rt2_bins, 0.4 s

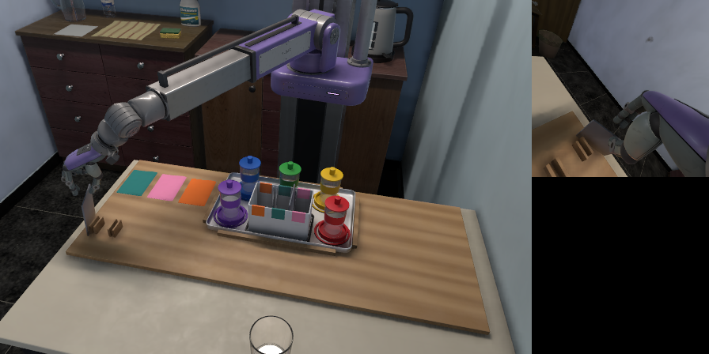R 818 -422 976, 4 -9 -100, 40 -91 10, 24, tips 15 28 122, 23 67 123, 6 67 123, -9 32 78, -18 32 70. Base. Camera 1499 256 1662, -77 -22 -60, -29 96 2

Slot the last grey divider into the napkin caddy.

0 128 128 111 130 128 126 226 128 132 128 128 124 128 128 122 128 128 128 128 128 128 128 128 128 128
